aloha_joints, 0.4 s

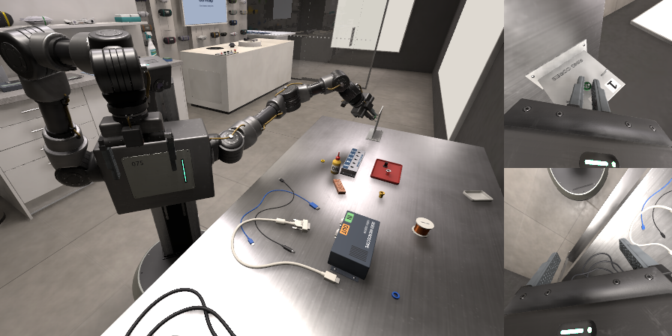R joints 168 -6 -127 84 -44 81 -171, 387 1 243, 0 0 -100, 0 100 0, 110. L joints 65 127 -58 51 -58 -7 31, -44 1015 96, 6 78 -63, -28 62 74, 15. Torso joints 462. Base. Camera 896 91 544, -80 25 -54, 30 96 0
[1.127, 2.225, -1.016, 0.895, -1.015, -0.120, 0.538, 0.13, 2.925, -0.103, -2.222, 1.471, -0.773, 1.413, -2.990, 1.00, 0.462, 0.000, 0.000, 0.000]

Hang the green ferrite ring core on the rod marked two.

[1.123, 2.212, -1.018, 0.882, -1.007, -0.120, 0.537, 0.00, 2.925, -0.104, -2.222, 1.470, -0.773, 1.413, -2.991, 1.00, 0.462, 0.000, 0.000, 0.000]
